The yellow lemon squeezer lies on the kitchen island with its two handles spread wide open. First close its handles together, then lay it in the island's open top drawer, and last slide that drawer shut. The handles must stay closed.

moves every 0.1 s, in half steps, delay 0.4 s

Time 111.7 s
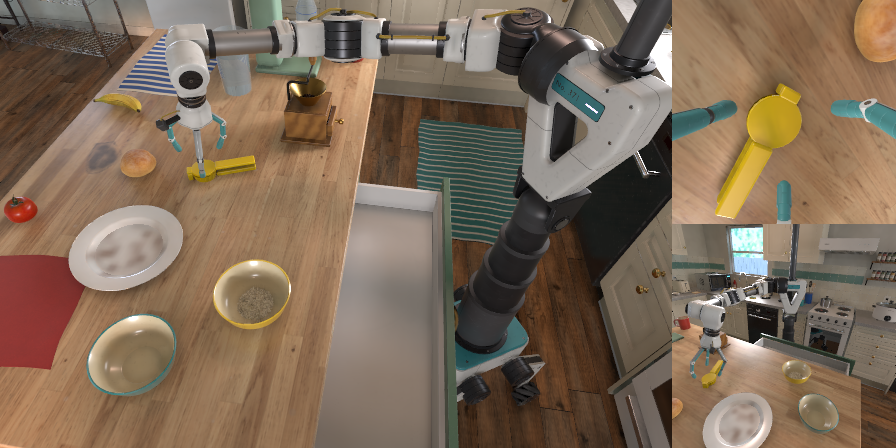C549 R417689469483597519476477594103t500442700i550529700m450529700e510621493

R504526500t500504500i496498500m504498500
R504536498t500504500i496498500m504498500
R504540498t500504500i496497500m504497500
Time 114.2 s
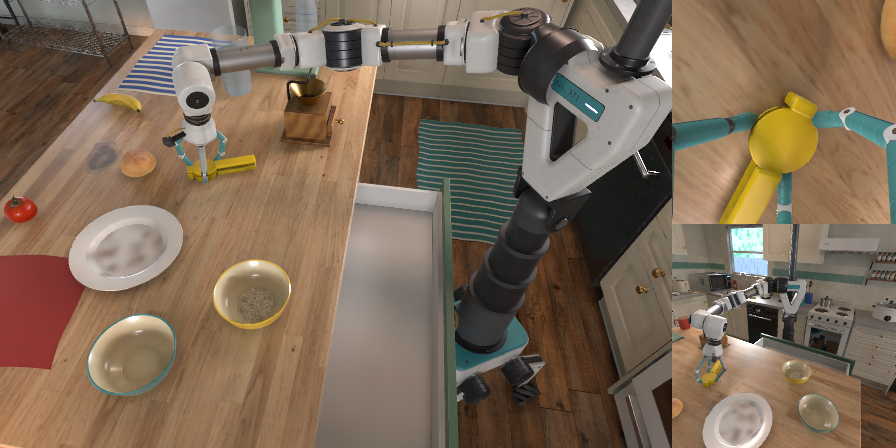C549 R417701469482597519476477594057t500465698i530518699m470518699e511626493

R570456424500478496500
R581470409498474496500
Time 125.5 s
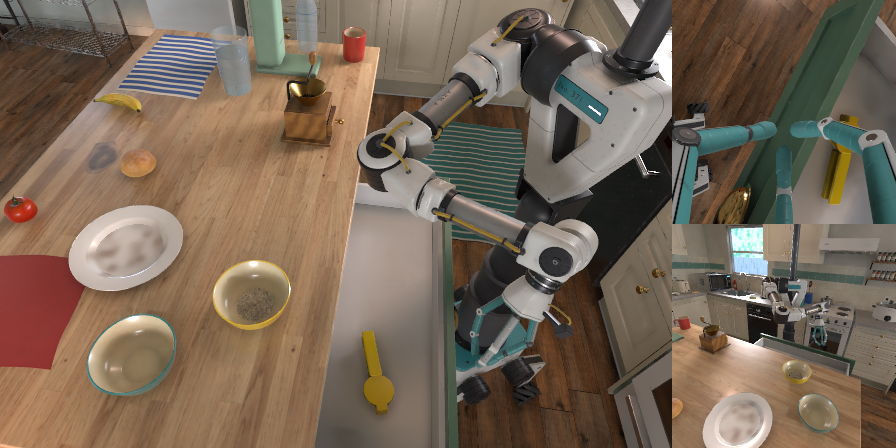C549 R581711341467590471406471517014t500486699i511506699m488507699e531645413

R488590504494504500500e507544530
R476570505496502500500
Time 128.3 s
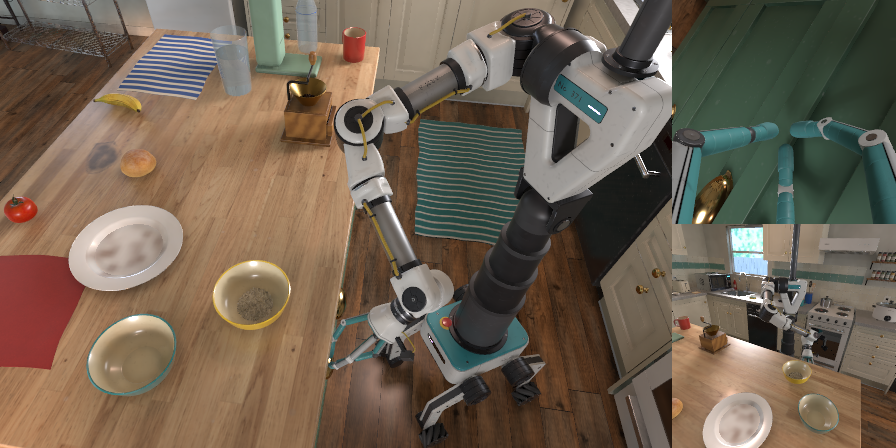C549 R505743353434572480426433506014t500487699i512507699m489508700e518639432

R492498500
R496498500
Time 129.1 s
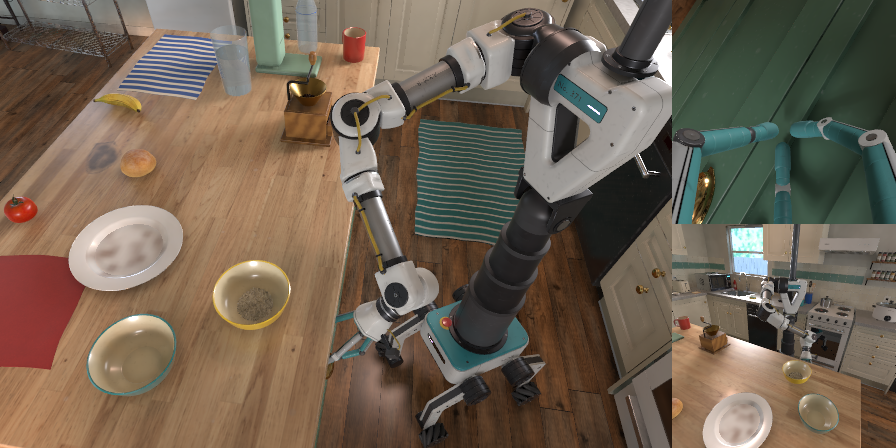C549 R498743354434572480426434506013t500487699i512507699m489505699e516637435

R552486492t500484500i514508500m476516500
R572474490t500484500i515508500m478513499
R586462487m492503500
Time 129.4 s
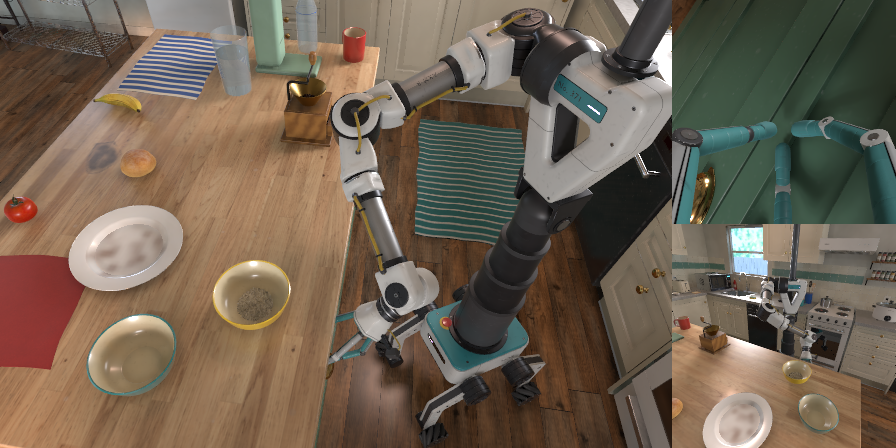C549 R499743354434572480426434506020t500483700i515508699m487506699e516637435

R594448485m502498500
R594438487
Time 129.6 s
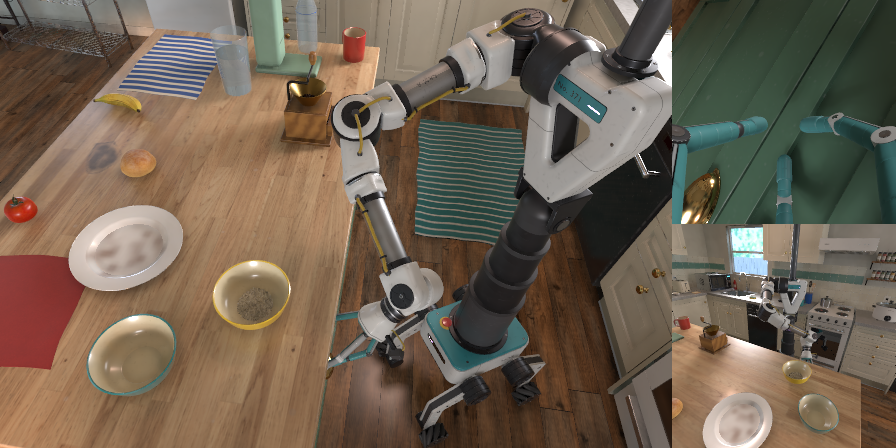C549 R502742354434572480426433506045t500472700i523514700m473517700e517638434

R586436487m503498500
R576442490
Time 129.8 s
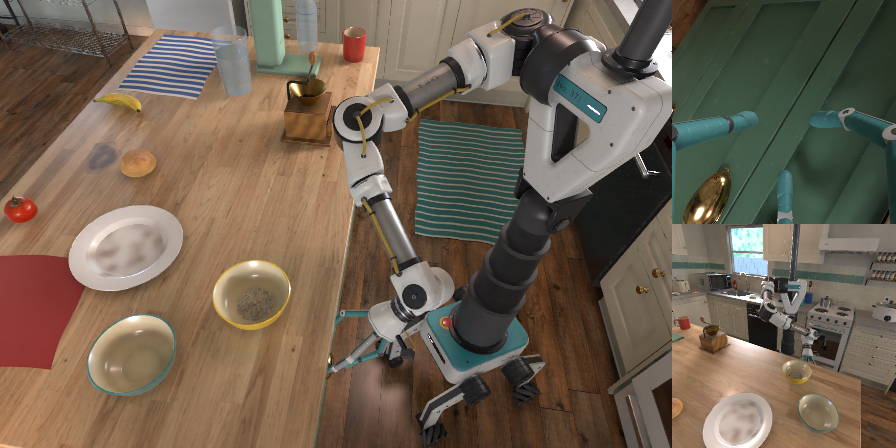C549 R508740353434572480426434506070t500461700i533519700m459524699e517638432

R556456492
R540468495
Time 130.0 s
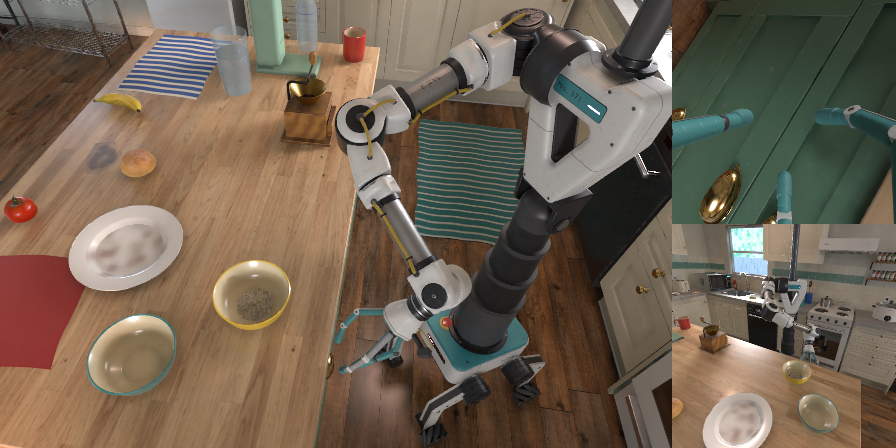C549 R516736352434572480425434506071t500459700i535520699m462522699e518637429

hold
R512492498
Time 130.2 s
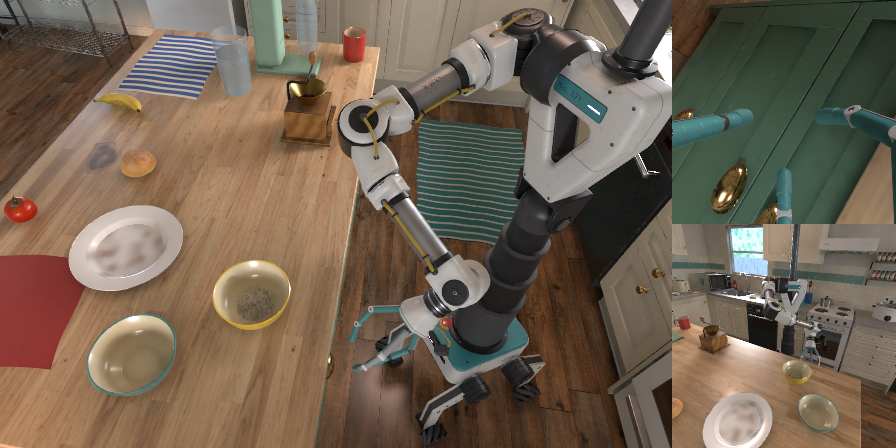C549 R523730351434572480425434506070t500459700i536520699m464521699e519635426

hold
hold
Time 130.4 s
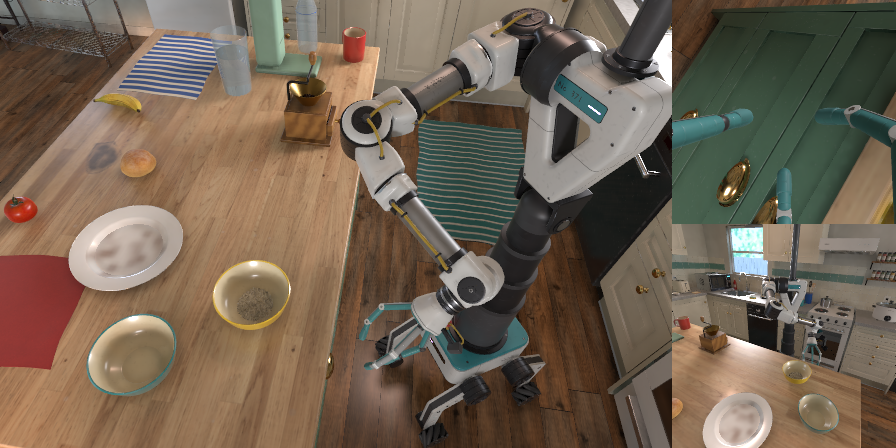C549 R527727350434572480425434506070t500459700i536520699m464521699e520634423

hold
hold
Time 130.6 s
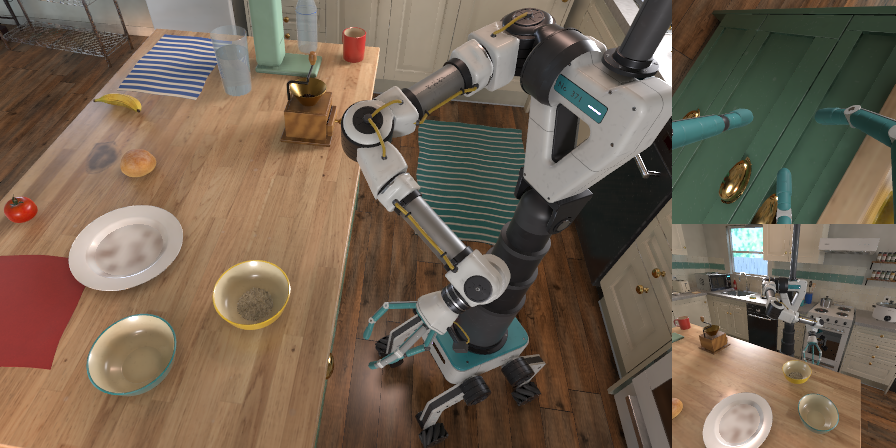C549 R529725350434572480425434506070t500459700i536520699m464521699e521633422

hold
hold
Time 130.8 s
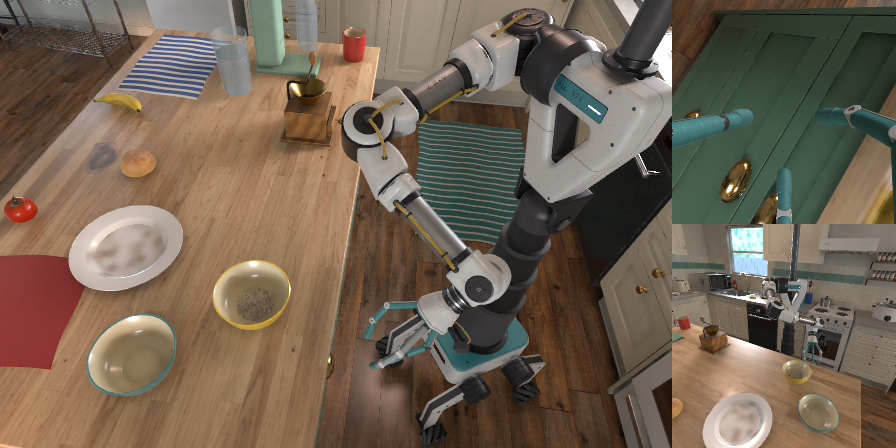C549 R529725350434572480426434506070t500459700i536520699m464521699e521633422

hold
hold
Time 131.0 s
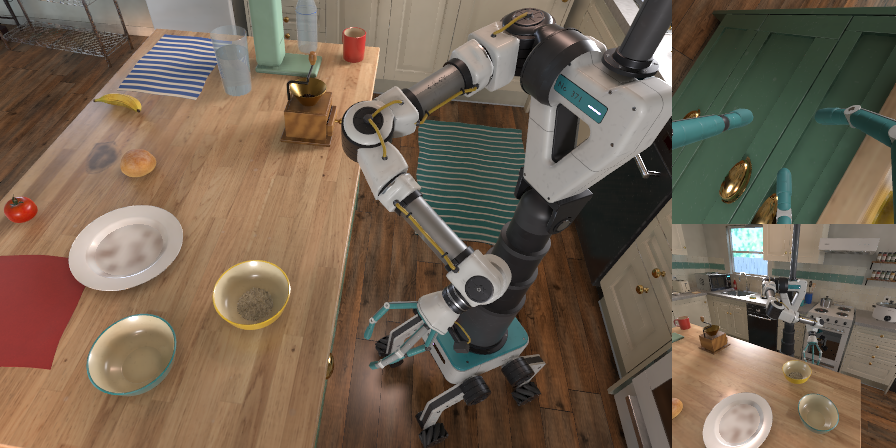C549 R529725350434572480426434506070t500459700i536520699m464521699e521633422

hold
hold
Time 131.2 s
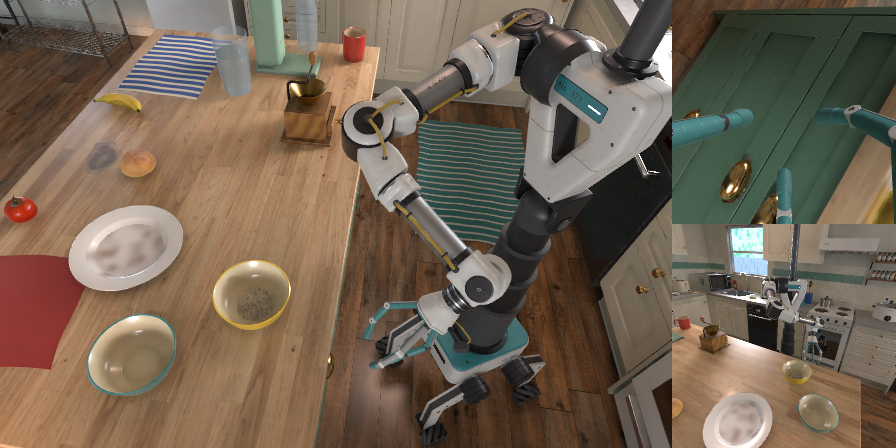C549 R529725350434572480426434506070t500459700i536520699m464521699e521633422

hold
hold
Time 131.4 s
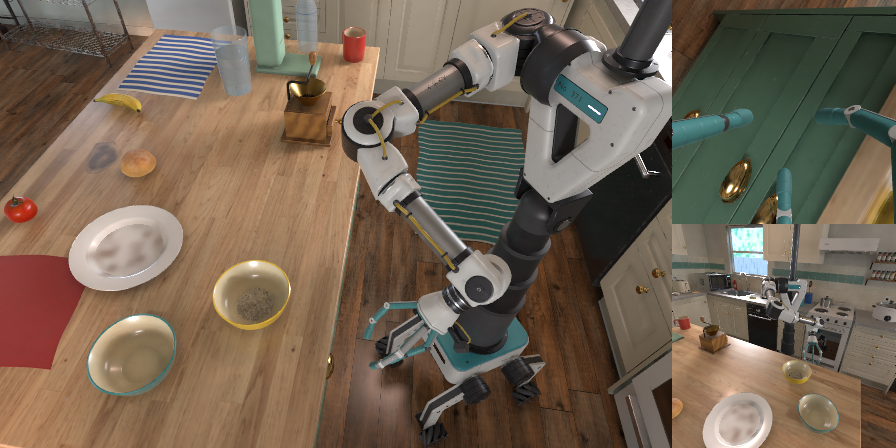C549 R529725350434572480426434506070t500459700i536520699m464521699e521633422

done
